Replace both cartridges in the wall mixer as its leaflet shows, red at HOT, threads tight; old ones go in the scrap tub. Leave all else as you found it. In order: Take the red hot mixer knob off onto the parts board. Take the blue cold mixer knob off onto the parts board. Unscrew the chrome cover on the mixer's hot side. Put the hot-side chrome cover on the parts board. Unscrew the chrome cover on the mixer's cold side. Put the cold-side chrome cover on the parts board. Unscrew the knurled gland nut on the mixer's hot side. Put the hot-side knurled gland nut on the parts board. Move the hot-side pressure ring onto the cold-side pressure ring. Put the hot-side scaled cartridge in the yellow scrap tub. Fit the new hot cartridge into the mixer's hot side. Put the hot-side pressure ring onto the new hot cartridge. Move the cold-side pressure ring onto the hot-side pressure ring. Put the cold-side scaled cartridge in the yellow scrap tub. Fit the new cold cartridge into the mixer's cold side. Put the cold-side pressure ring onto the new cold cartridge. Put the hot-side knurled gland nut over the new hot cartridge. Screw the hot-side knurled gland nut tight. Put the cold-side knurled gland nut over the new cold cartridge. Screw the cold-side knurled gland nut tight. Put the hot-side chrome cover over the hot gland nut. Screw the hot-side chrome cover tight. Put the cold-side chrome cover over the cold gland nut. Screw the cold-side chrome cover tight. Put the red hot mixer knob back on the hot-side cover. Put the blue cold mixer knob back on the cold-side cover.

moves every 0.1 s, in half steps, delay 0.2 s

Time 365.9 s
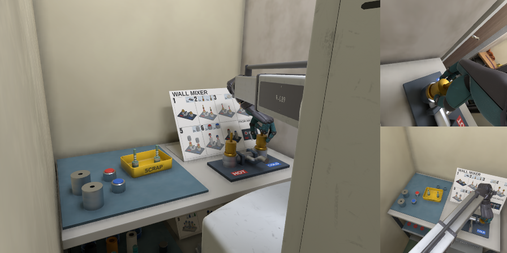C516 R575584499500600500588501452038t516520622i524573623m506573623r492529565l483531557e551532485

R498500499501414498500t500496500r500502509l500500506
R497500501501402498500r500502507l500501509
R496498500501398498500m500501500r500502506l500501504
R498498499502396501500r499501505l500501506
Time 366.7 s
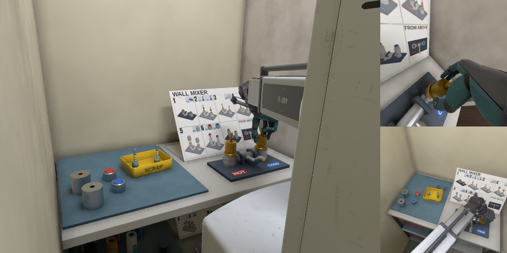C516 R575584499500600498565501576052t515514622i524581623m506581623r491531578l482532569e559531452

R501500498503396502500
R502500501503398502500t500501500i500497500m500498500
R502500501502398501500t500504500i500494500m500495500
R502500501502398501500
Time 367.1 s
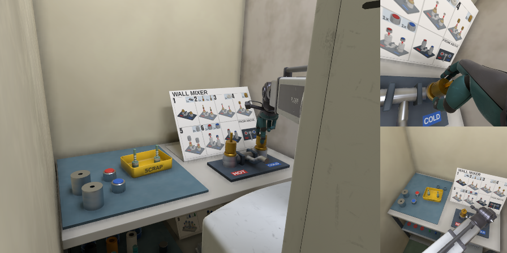C516 R575584499501600499495501600052t515514622i524581623m506581623r491531579l482532570e576532447

R502498501501406503500i500495500m500495500
R502498501501418503500i500495500m500495500
R499500502501440503500t500501500m500495500
R499500502499462502500t500502500i500496500m500500501
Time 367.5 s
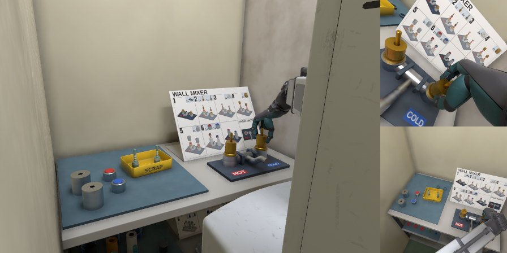C516 R575584499501600500440501580042t515518622i524575623m506575623r491531579l482532570e587532453

Rt500503500i500496500m500501500
R500500500499502502500t499505500i500496500
R500502500499514502500i499501500
R500502500499526502500t500505500
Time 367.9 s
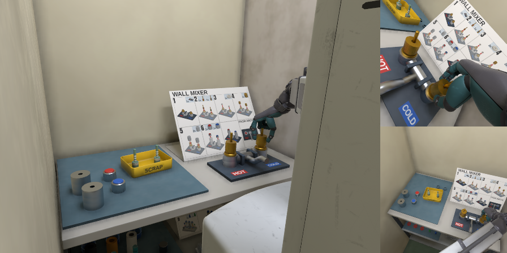C516 R575584499500600500423500564037t515521622i524571623m506575623r491531579l482532570e592532459

R499500502500548500500t501500500i499498500m500499500
R498500503500568500500t501504499i500494499m500496499r500500498
R496500502500586500500t501509498i499491499m500494499r501499496l501499497
R499500502500598500500t501515496i499490498m500493498l501499496
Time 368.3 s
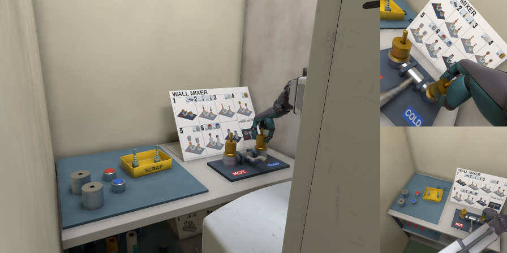C516 R575584499500600500448500585036t515522622i524572623m506574623r491531579l482532570e587532453

R499500502501602498500t501516496m500492498r500499496l502499496
R499500502501602498500t502515496i499490499r500499496l502499496
R498500503499604497500r500499496l501500496
R500500504499604497500r500499496l501499496
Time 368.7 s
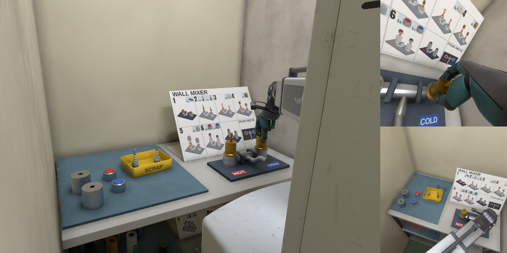C516 R575585499499600500508501600033t514524622i524571623m507573623r492530575l483531566e576532447

R501500503499604497500i498490498r500499496l501499496
R501502503499604497500r500499496l500500496
R501502503498606499500
R502500501498604499500r500499496
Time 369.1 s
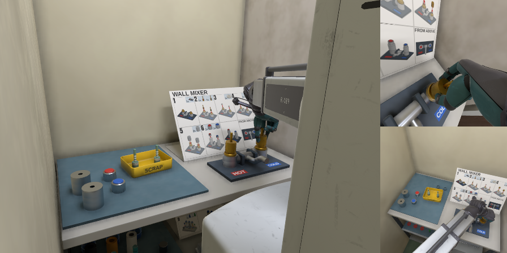C516 R575584499499600500580501560032t515524622i525570623m507573623r492529570l484530560e556532455

R502500501498604499500r500500496l500501498
R502502501498602499500
R502500501496594500500
R502500501496580500500t502512497i499493499m499495499r500500498
